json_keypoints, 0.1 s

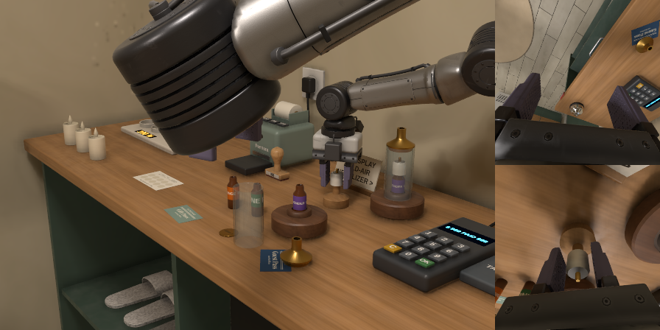R 573 -383 956, 0 0 -100, -98 -21 0, 37. L 487 138 1186, 0 0 -100, 0 -100 0, 94. Base. Camera 11 806 1420, 52 -79 -31, -84 -55 -1
{"right": {"points": [572.4, -383.0, 1076.1, 600.5, -377.0, 956.2, 544.6, -389.0, 956.1]}, "left": {"points": [487.2, 137.6, 1306.3, 487.2, 80.7, 1186.2, 487.2, 194.7, 1186.3]}, "base": [0.0, 0.0, 0.000]}

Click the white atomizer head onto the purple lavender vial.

{"right": {"points": [571.9, -383.0, 1075.0, 600.1, -377.1, 955.1, 544.2, -389.1, 955.0]}, "left": {"points": [487.1, 137.5, 1306.2, 487.1, 80.6, 1186.2, 487.1, 194.6, 1186.2]}, "base": [0.0, -0.1, 0.000]}
